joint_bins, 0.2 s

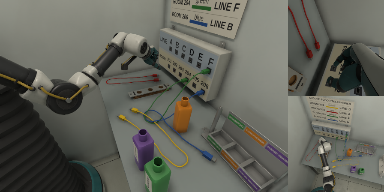R joints 30 13 84 20 -58 -67, 654 -332 124, 54 -45 -71, 65 76 1, 17, tips 15 24 124, 15 69 126, 6 43 74, -10 40 66, -21 40 59. Torso joints 402. Base. Camera 54 -666 442, 65 46 -60, 56 -83 -2

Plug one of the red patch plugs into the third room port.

131 103 112 87 144 145 44 128 128 128 128 128 128 128 128 128 128 128 128 128 128 128 128 128 128 128
